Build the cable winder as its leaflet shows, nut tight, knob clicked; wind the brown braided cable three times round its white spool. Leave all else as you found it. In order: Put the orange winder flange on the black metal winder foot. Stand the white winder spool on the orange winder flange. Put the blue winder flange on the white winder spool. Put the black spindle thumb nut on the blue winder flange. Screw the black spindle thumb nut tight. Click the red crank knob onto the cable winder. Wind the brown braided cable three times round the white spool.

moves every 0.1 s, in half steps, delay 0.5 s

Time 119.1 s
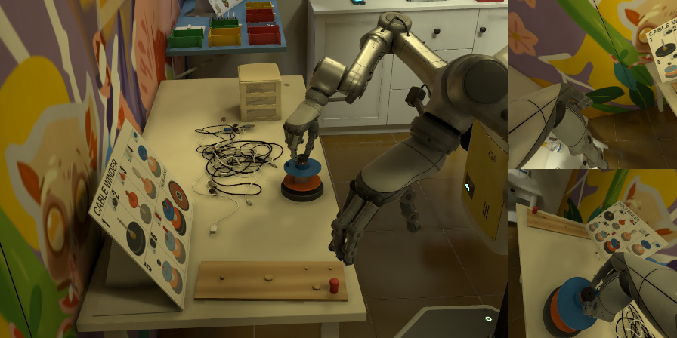C530 R526682577496600499424496435020t514526634i516575635m507548570r489546563e602625663 L538618403500600500590500543104t509510633i525388635m506387635r489387631e623611371

R499500525498478499500m500500502
R495500527500472500500i500496499
R500500528502470501500m500500502
R507500527501470503500i500493499
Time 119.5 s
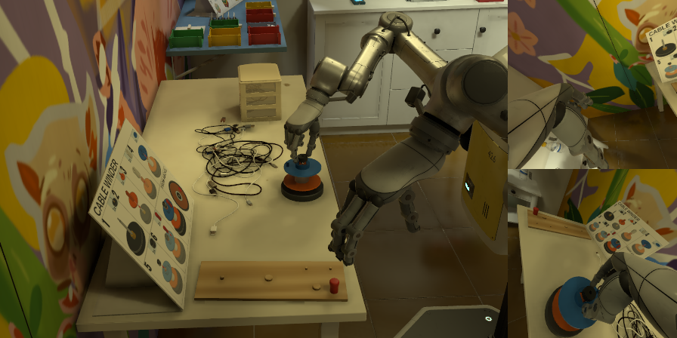C530 R528682577497600496425496434021t514525634i517577636m506547577r489544570e605624664 L538619403500600500590500543104t509510633i525388635m506387635r489387631e623611371

R515500525501470503500i500490499
R522500518500470500500i502488499
R527500509501470498500i502486499
R526500495503468499500i502488499
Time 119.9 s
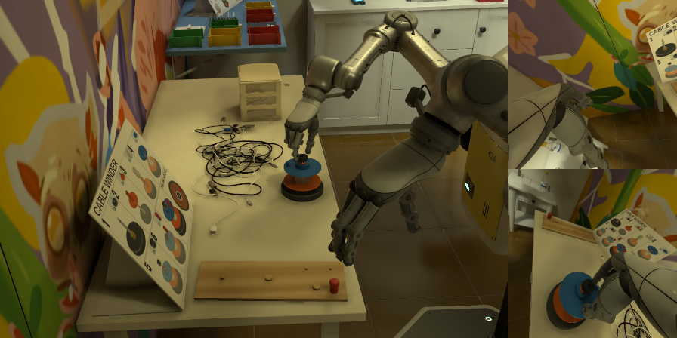C530 R528682582498600495439495421024t514525634i516582636m507547579r489544571e608623664 L538619403500600500590500543104t509510633i525388635m506387635r489387631e623611371

R524502484503468499500
R511500477502468501500i501500500
R499500474502470501500i500504500
R490498478500470500500i499506501
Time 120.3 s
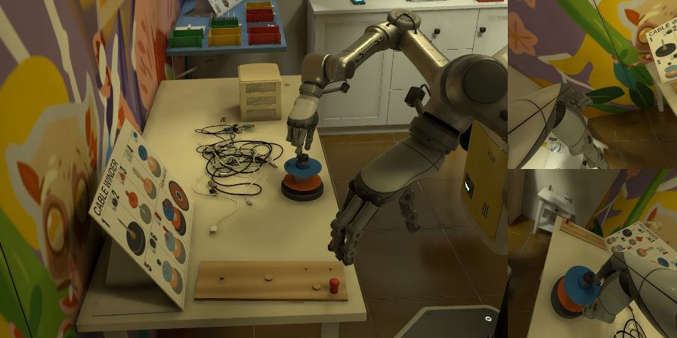C530 R530682586497600494456494410022t514525634i515579636m507547580r489544571e610623665 L538618404500600500590500543104t509510633i525388635m506387635r489387631e623611371

R483498478500470500500i499509501
R475496483502470501500i498509501e444510481
R469496489501472503500i498509501e444506477
R469498498501472503500i498505501
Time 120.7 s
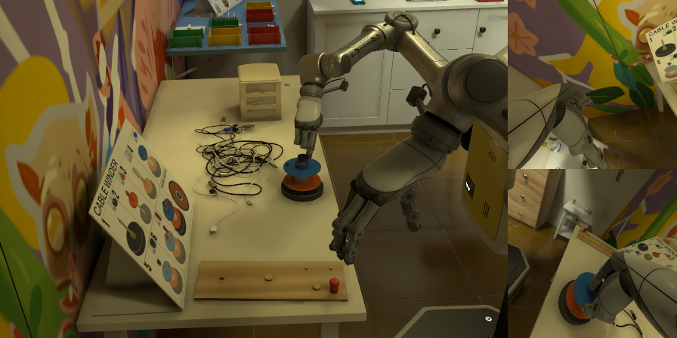C530 R533682582497600495478495403016t514525634i518568634m507547580r489544571e604624664 L538618403499600500590500543104t509510633i525388635m506387635r489387631e623611371

R471498506502470501500
R476498514502470501500i500498500
R481500517502472501500i500496499
R485500521501472503500
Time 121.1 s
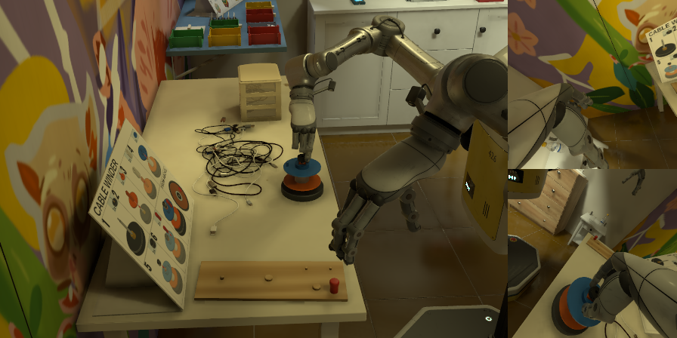C530 R528682578498600495500495400022t514525634i516578635m507548580r489544571e594626660 L538618403499600500590500543104t509510633i525388635m506387635r489387631e623611371

R491500523501470503500i501495499
R502500524502470501500i501493499
R511500525503470499500i502491499
R520502517502470501500
